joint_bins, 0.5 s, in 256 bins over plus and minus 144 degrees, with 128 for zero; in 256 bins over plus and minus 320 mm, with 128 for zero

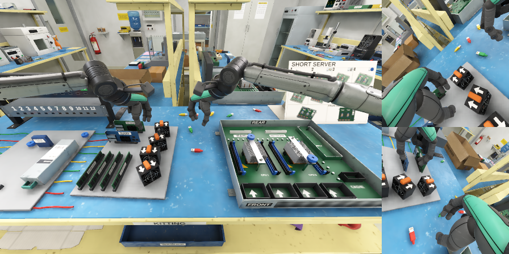R joints 105 34 -92 89 85 -56 18, 593 -29 129, -2 0 -100, 77 64 -1, 34, tips 14 22 124, 24 71 125, 7 72 125, -10 40 66, -21 39 59. L joints 120 52 -111 105 74 -57 50, 581 174 127, 0 0 -100, -99 15 0, 34, tips 16 -22 124, 23 -71 125, 6 -71 125, -10 -40 66, -21 -39 59. Torso joints 221. Base. Camera 159 0 434, 79 0 -61, 0 -100 0

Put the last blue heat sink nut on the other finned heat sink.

128 128 128 128 128 128 128 89 128 128 128 128 128 128 128 128 128 128 128 128 128 128 128 128 128 128 128 128 128 128 90 128 128 128 128 128 128 128 128 128 128 128 128 128 128 128 128 128 186 128
